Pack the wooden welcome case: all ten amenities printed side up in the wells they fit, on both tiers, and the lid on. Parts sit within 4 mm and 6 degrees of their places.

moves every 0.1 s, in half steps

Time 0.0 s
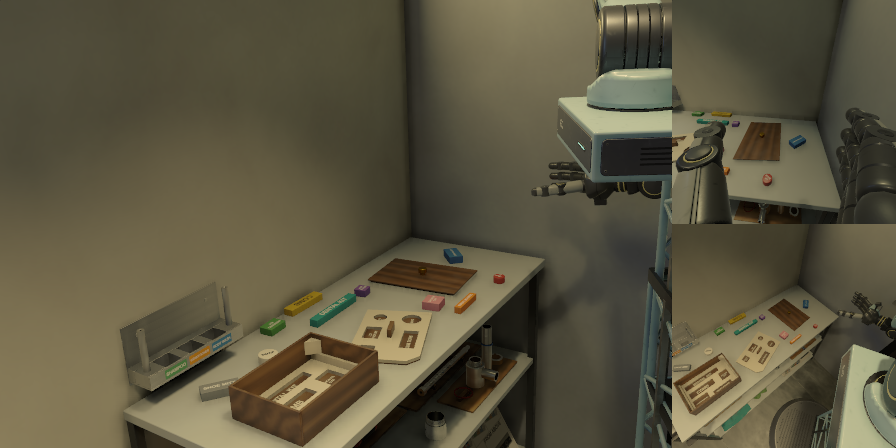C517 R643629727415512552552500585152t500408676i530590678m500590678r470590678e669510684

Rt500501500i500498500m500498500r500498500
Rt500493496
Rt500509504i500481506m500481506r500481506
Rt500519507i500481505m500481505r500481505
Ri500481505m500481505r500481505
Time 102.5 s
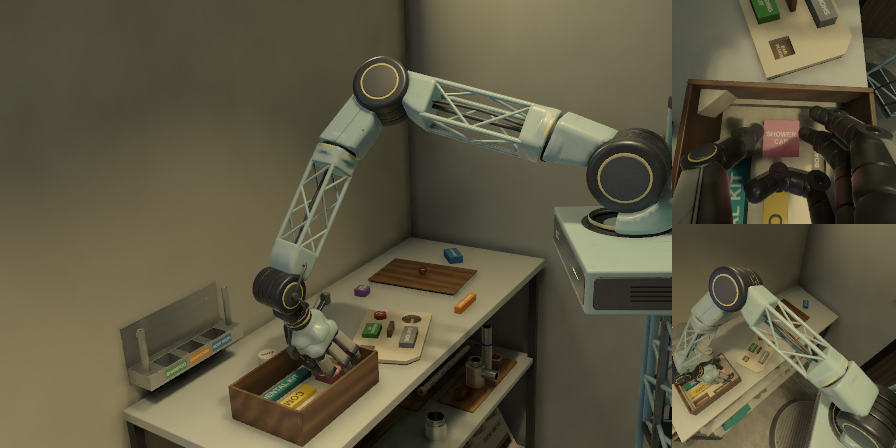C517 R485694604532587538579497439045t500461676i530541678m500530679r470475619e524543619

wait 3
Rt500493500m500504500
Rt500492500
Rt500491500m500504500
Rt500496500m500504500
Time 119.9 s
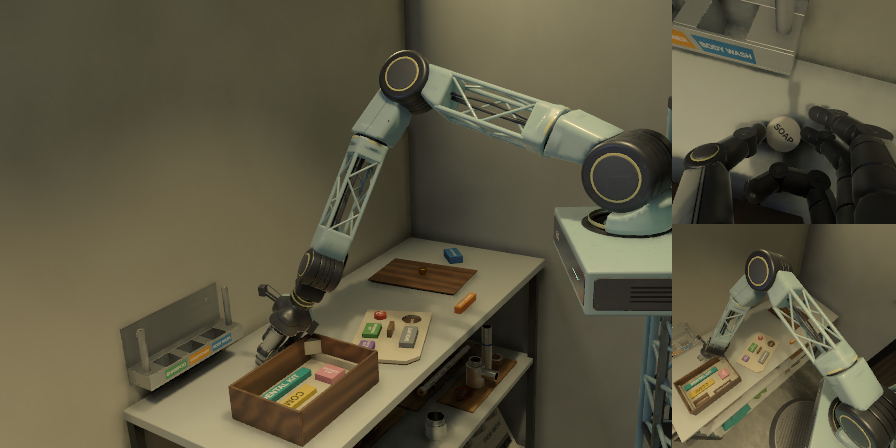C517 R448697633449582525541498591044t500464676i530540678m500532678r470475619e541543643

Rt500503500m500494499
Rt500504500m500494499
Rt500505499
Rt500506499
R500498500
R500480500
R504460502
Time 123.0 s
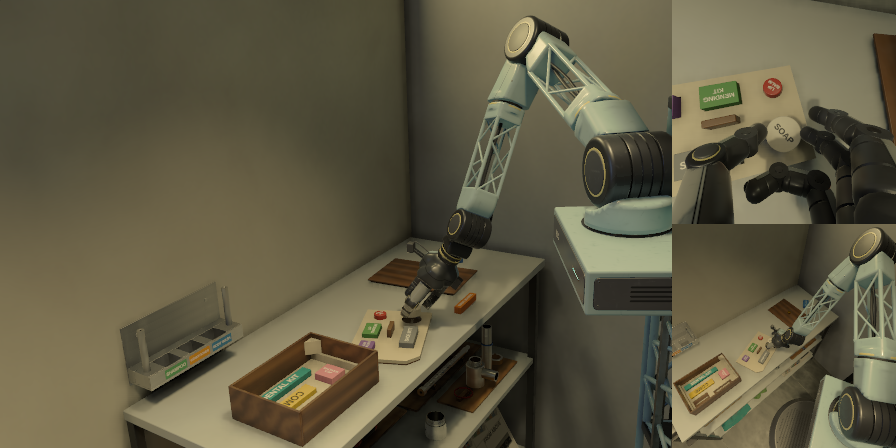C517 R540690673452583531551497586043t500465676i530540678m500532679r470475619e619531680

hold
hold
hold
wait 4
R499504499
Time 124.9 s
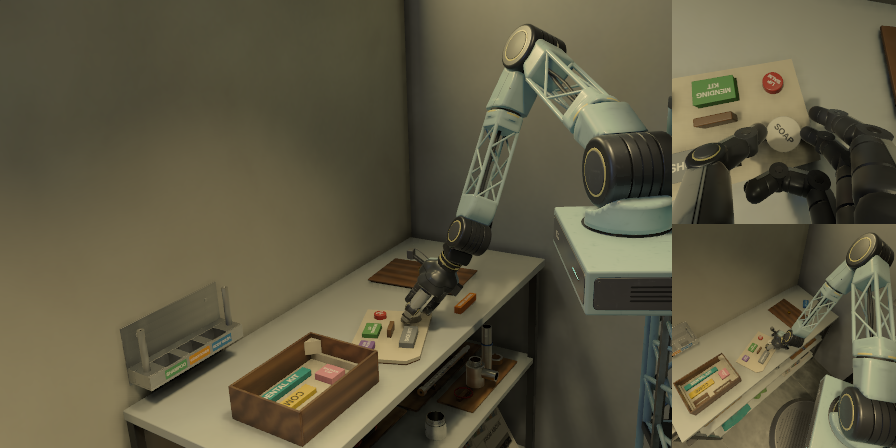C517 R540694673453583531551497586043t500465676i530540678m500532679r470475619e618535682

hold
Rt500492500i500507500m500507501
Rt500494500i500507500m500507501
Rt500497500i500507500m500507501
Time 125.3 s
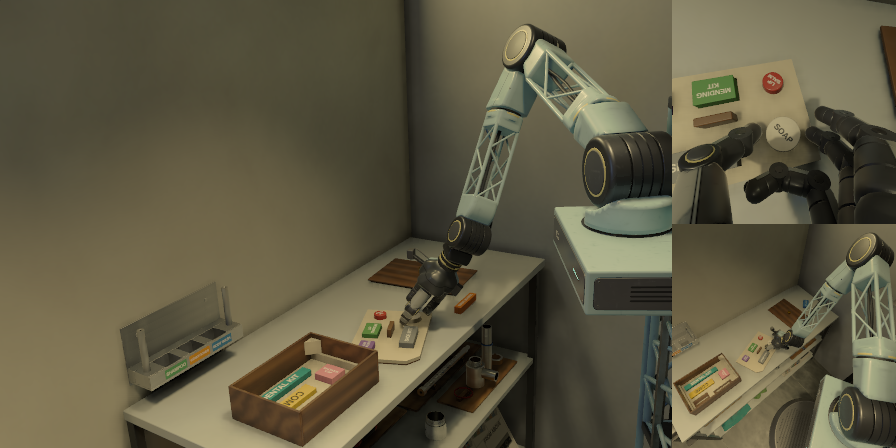C517 R540694673453583531551497586061t500457676i530550679m500541680r470475619e618535682

Rt500499500i500507500m500507501
Ri500507500m500507501
Rt500501500i500507500m500507500
Ri500507500m500507500
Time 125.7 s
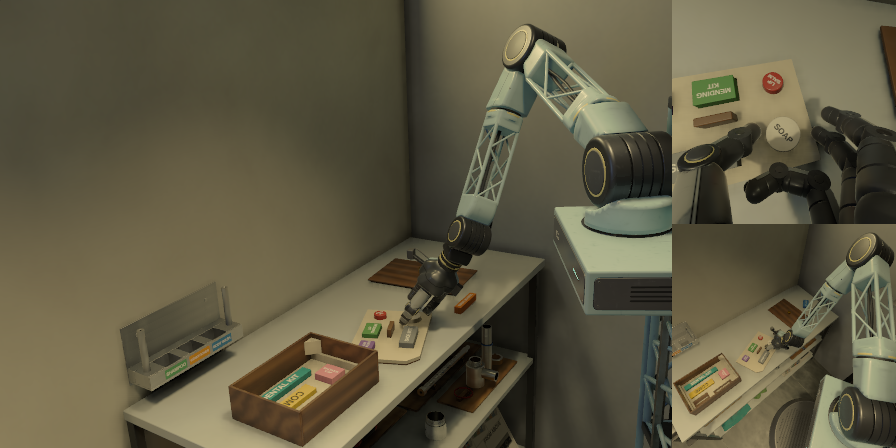C517 R540694673453583531551497586069t500457676i530558679m500550681r470475619e618535682

Ri500507500m500507500
Ri500507500m500507500
Ri500507499m500507500
R500498500i500511499m500518498
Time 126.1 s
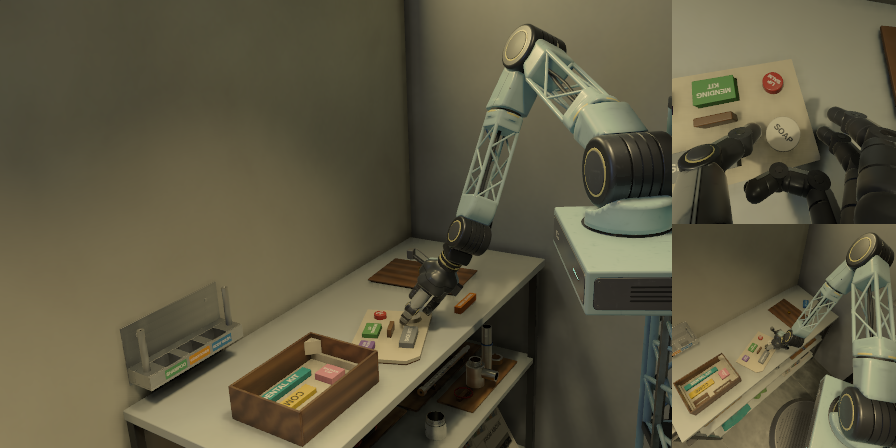C517 R540694673453583531551497586078t500457676i530566679m500558681r470475619e618535682

R500488500i500510499m500518497
R500478500i500508500m500515498
R500476500
R500480500i500502500m500503499
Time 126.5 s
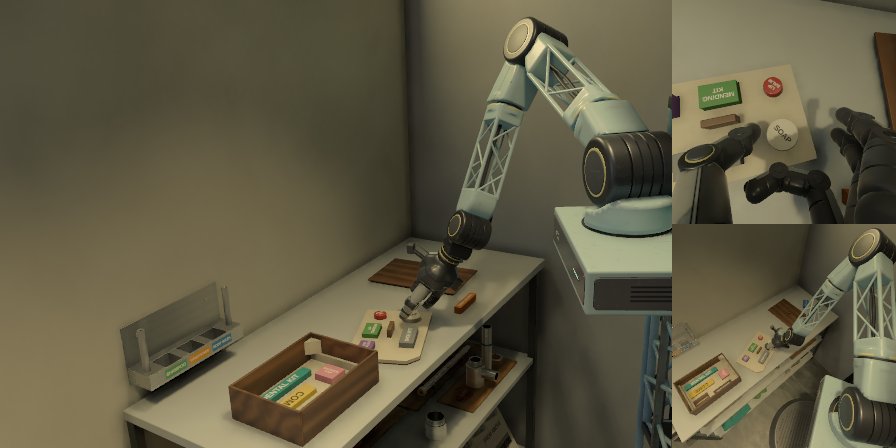C517 R540690673453583531551497586095t500457676i530576678m500576679r470475619e619531680

hold
R500496500
Rm500501500
hold
Rt500508500
hold
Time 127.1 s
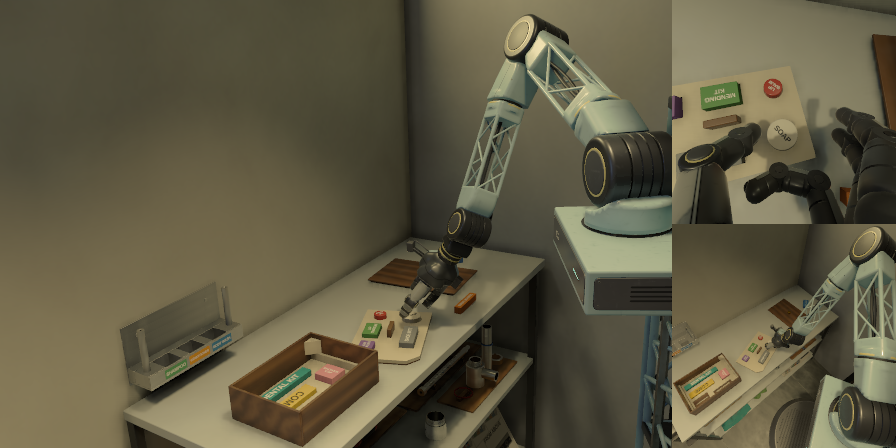C517 R540689673453583531551497586095t500458676i530576678m500577678r470475619e619530680

hold
hold
hold
hold
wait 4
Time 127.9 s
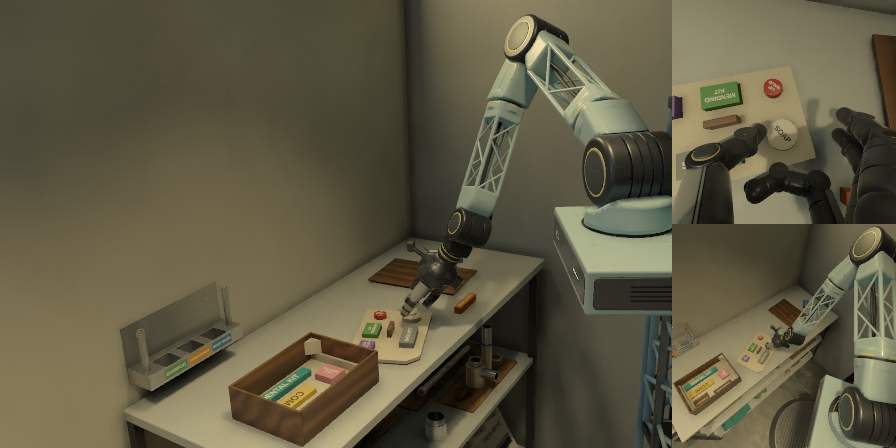C517 R540689673453583531551497586089t500465676i530576678m500577678r470475619e619530680

R503484506
R508470517500498500500
R522474546499492499500
R534488579497486497500
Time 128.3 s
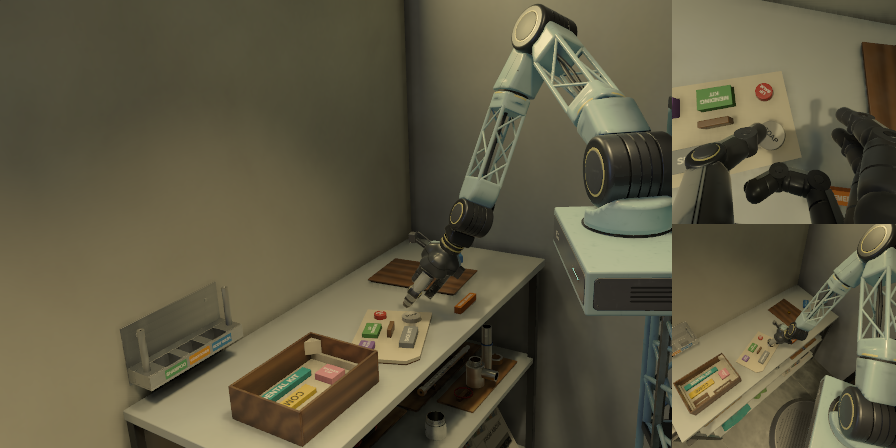C517 R543685680452583528548497588088t500465676i530576678m500577678r470475619e623524678

R542496599497484497500
R546498603499482496500
R547498602499482496500
R546498603499484496500
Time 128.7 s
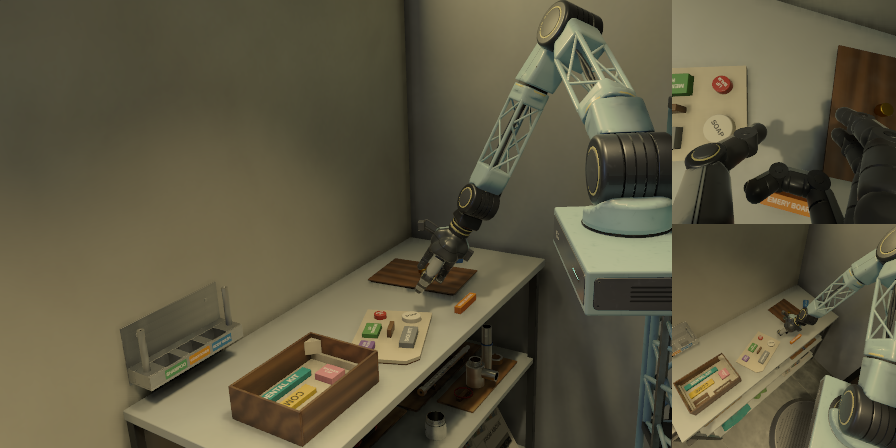C517 R553685701451585521536498593088t500465676i530576678m500577678r470475619e638523677

R546500603499484496500
R544500602499482496500
R544500601499482496500
R544498601499484496500
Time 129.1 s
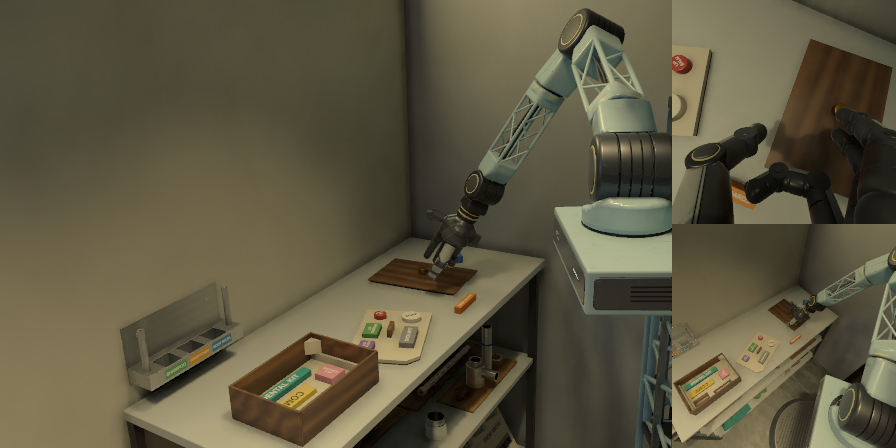C517 R562684724452587513523498597088t500465676i530576678m500577678r470475619e651529678

R544498601499484496500
R544500601499484496500
R544500601499484496500
R544500601502484496500
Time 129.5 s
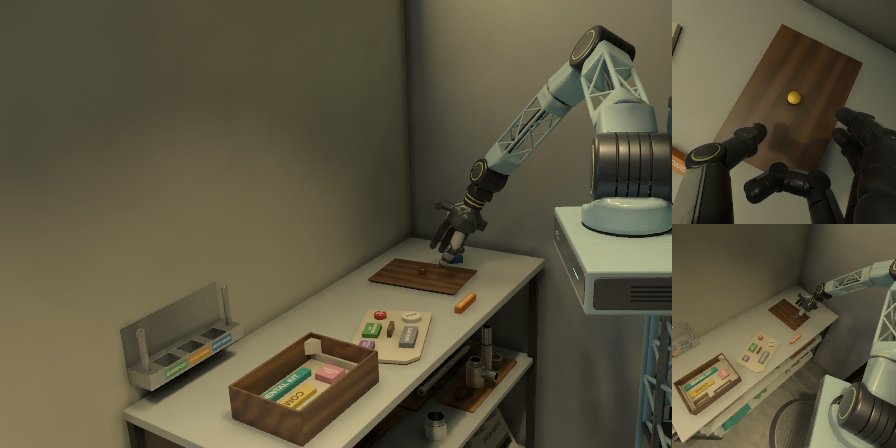C517 R572684745454589506510499599088t500465676i530576678m500577678r470475619e659539681

R541498601502484496500
R543500600502484496500
R543502600502484496500
R540504597502484496500
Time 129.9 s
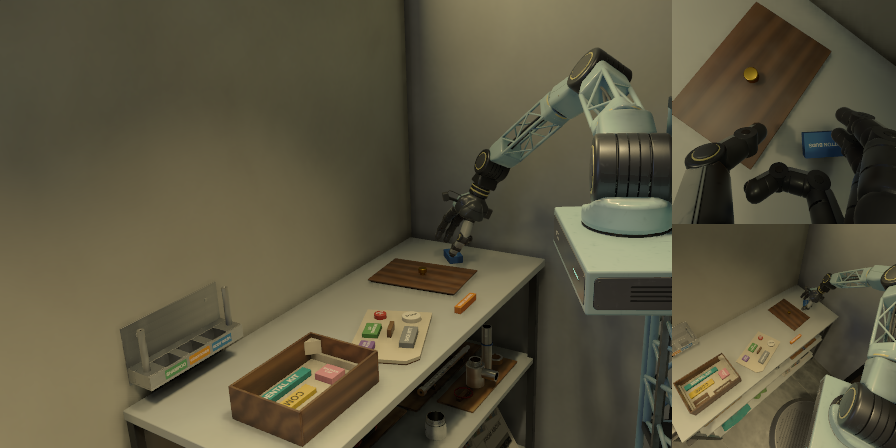C517 R582684767456590500497499600088t500465676i530576678m500577678r470475619e659552685

R533510584502486496500
R527520566502490496500
R516524537
R504524513501498499500
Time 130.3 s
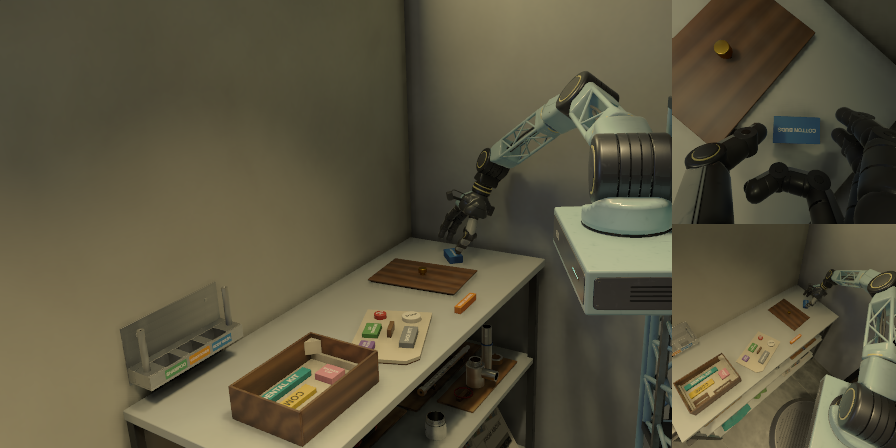C517 R587688779458590497491499600088t500465676i530576678m500577678r470475619e654566688

R501516501
R500508500e506510500
hold
hold
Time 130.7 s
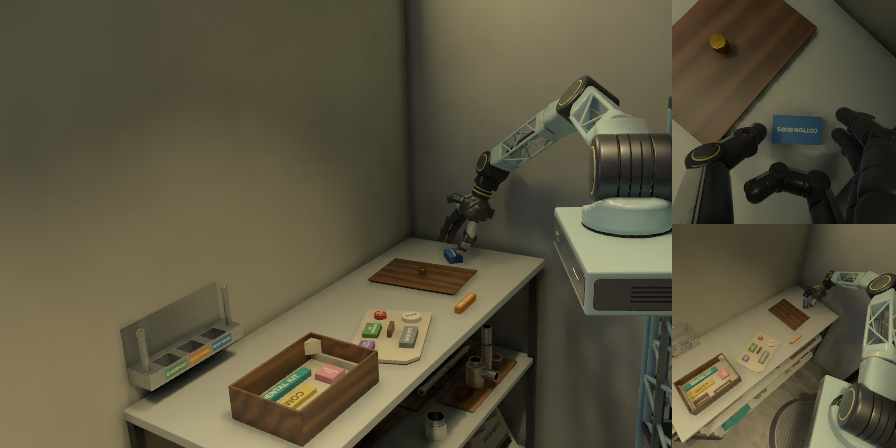C517 R587690779458591497490499600088t500465676i530576678m500577678r470475619e654569688

hold
hold
hold
R500512500
R499526499501502499500
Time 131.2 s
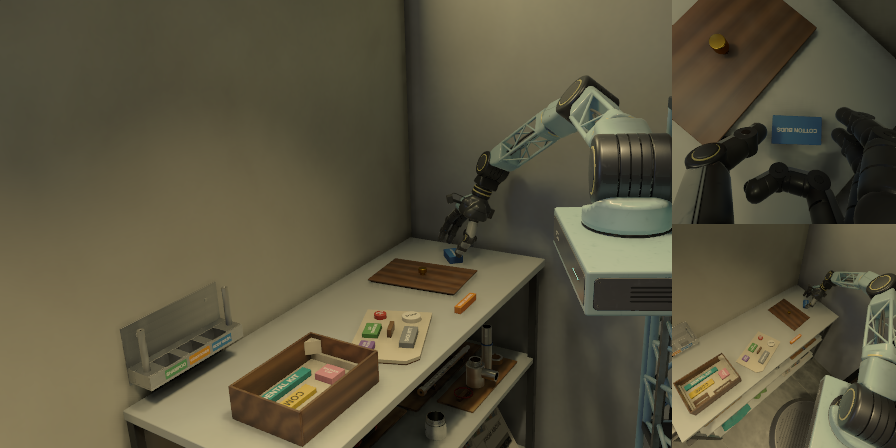C517 R587691779458591497490498600088t500465676i530576678m500577678r470475619e654570688

R499530499
R500522500
R501512499
R500504500
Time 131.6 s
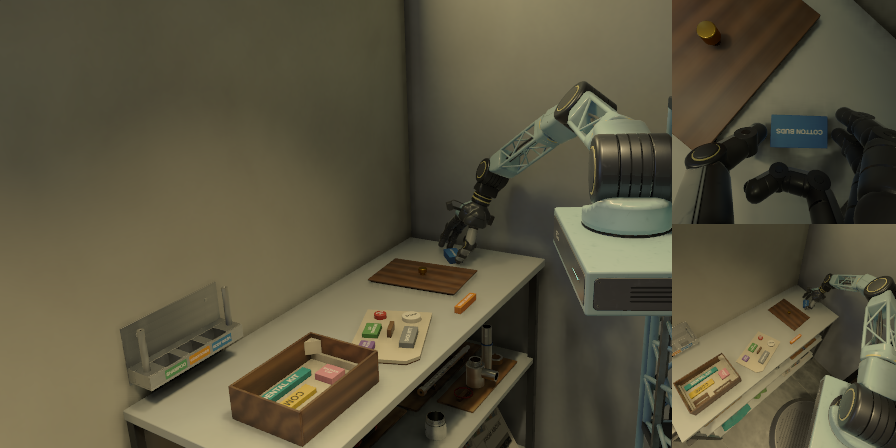C517 R586696779458591498491498600088t500465676i530576678m500577678r470475619e653573689

hold
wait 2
Rt500507500m500495501
hold
hold
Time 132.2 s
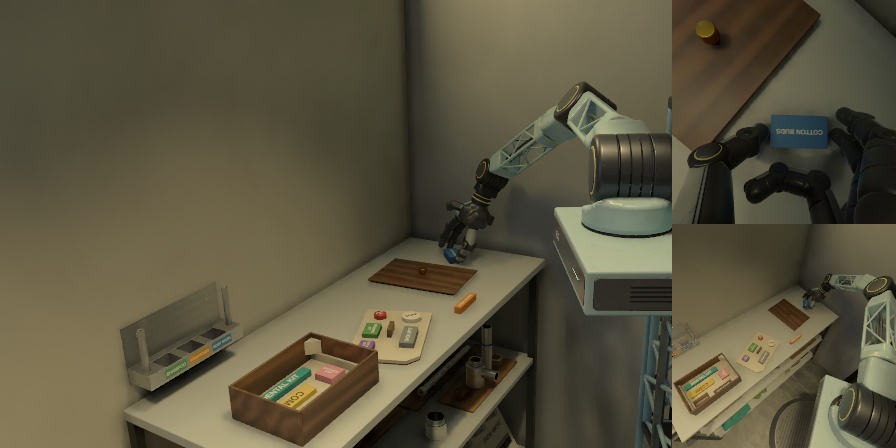C517 R586696779458591498491498600081t500469676i530576678m500574679r470475619e653573689

Rm500497500
hold
Rm500498500
Rt500500499m500497500
hold
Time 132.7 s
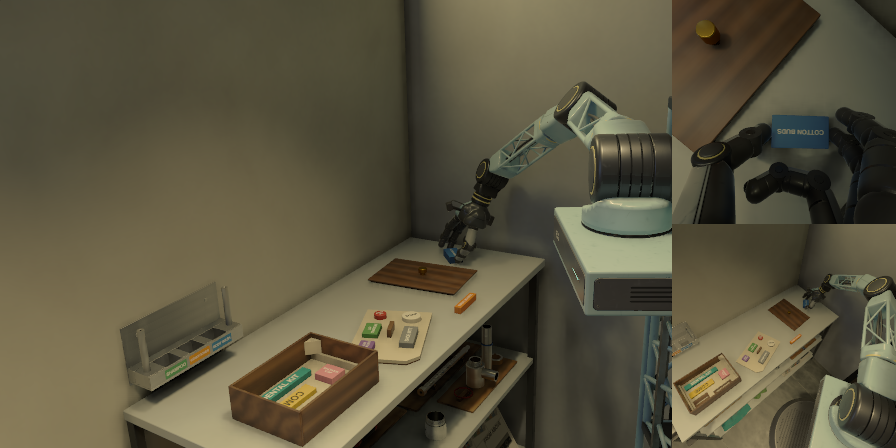C517 R586696779458591498491498600076t500471676i530576678m500571679r470475619e653573689

Rm500497500
Rt500501499m500497500
Rm500496500
Rt500502499
R501496499t500503500m500496500
R500480497t500504500m500495500
